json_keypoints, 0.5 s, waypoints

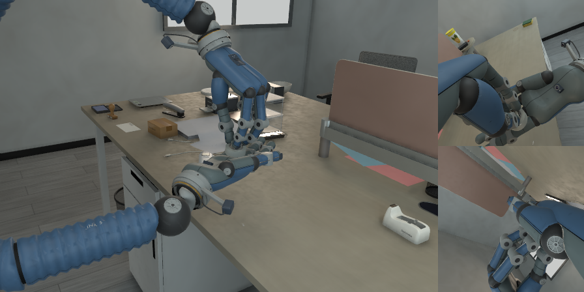R 834 340 351, 17 53 83, 26 79 -55, 45, tips 92 165 119, 46 229 155, 7 243 164, -31 229 158. L 804 354 285, 0 -2 -100, -91 40 -1, 6, tips 27 -59 198, 42 -89 200, 10 -93 199, -19 -68 90. Camera 968 -557 625, -21 91 -37, 97 23 2
{"right": {"points": [813.5, 276.6, 250.5, 825.3, 314.1, 368.3, 842.3, 365.2, 332.7], "thumb": [92.2, 165.4, 118.5], "index": [46.5, 228.5, 154.6], "middle": [7.4, 243.2, 164.4], "ring": [-30.9, 229.4, 158.2]}, "left": {"points": [803.4, 356.6, 404.8, 791.7, 359.5, 284.7, 815.7, 349.0, 285.0], "thumb": [26.8, -59.1, 197.5], "index": [42.3, -89.4, 200.2], "middle": [10.0, -92.9, 199.4], "ring": [-18.5, -68.4, 90.4]}}

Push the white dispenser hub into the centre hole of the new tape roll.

{"right": {"points": [810.6, 281.3, 267.0, 827.2, 316.7, 385.0, 842.1, 368.5, 349.7], "thumb": [91.9, 165.2, 118.9], "index": [46.4, 228.6, 154.5], "middle": [7.4, 243.5, 163.2], "ring": [-30.5, 229.8, 153.7]}, "left": {"points": [800.8, 357.9, 382.8, 791.6, 360.5, 262.8, 810.0, 352.6, 262.9], "thumb": [28.7, -81.3, 190.0], "index": [39.2, -77.3, 195.8], "middle": [9.8, -81.6, 194.5], "ring": [-18.5, -68.9, 91.0]}}
